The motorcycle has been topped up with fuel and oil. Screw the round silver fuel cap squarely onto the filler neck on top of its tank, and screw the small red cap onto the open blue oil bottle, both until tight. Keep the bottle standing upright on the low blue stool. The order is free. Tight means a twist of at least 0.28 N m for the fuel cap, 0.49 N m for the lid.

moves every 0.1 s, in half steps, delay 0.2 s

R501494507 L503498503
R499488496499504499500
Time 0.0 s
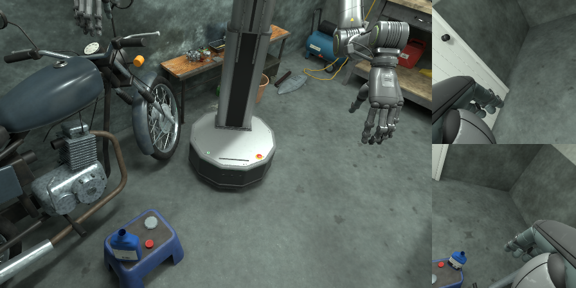C545 R410600485500600500498500400114t518487647i525624648m505625649r485625645l467623622e382496575 L615625408500600500502500600114t518513647i525376648m505376649r485375645l467377622e634608508

R497480479497510497500
R496472466497516497500
R497470460499518496500
R496468453500518494500 L501498501
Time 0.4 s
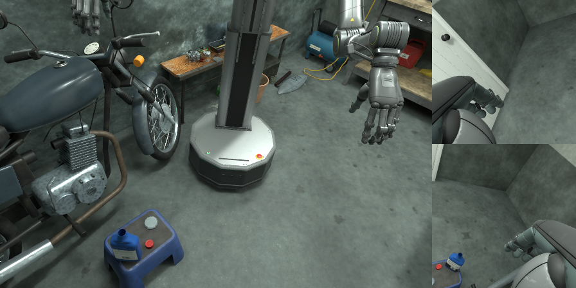C545 R410598481501600499492499400114t518487647i525624648m505625649r485625645l467623622e380504578 L615625408500600500502500600114t518513647i525376648m505376649r485375645l467377622e634608508

R498466446503516492500
R496462442505514490500
R495460437509514489500
R493458434512512489500
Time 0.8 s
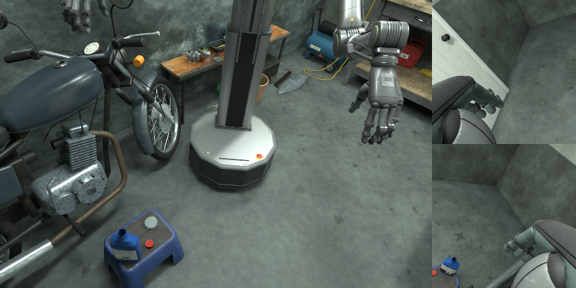C545 R409591470507600501481503402114t518487647i525624648m505625649r485625645l467623622e379523577 L615625408500600500502500600114t518513647i525376648m505376649r485375645l467377622e634608508

R491456433513512488500
R490450431515510487500
R491446430515510484500
R492444427517508483500
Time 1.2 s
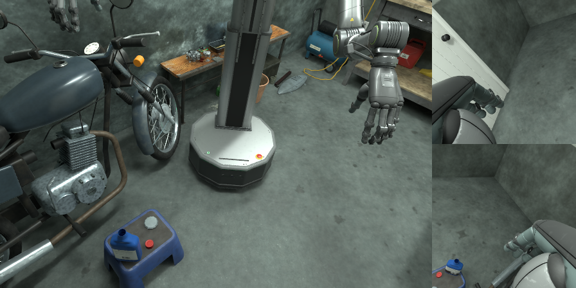C545 R407583458516598510474514404114t518487647i525624648m505625649r485625645l467623622e381541562 L615625408500600500502500600114t518513647i525376648m505376649r485375645l467377622e634608508

R493442423517508483500
R495440419518508481500
R499440415517510480500
R505446410517512480500
